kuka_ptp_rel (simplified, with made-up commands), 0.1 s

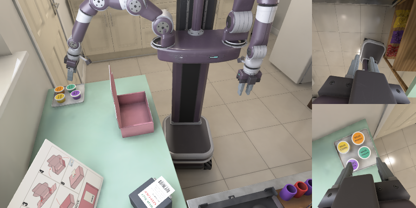R joints 88 51 19 77 1 13 -1, 75 -733 129, 1 -36 -93, -100 -4 0, 72. L joints 6 0 55 117 -1 8 0, 286 210 155, 1 0 -100, 8 -100 0, 30. Torso joints 755. Base. Camera 1096 -190 833, -73 -4 -68, -2 100 -3

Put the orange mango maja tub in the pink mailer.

R: PTP_REL {A1 -0.17, A2 4.09, A3 -1.31, A4 -4.51, A5 0.36, A6 0.11, A7 -0.06}
L: PTP_REL {A1 0.06, A2 0.01, A3 0.00, A4 0.00, A5 0.15, A6 -0.01, A7 -0.21}
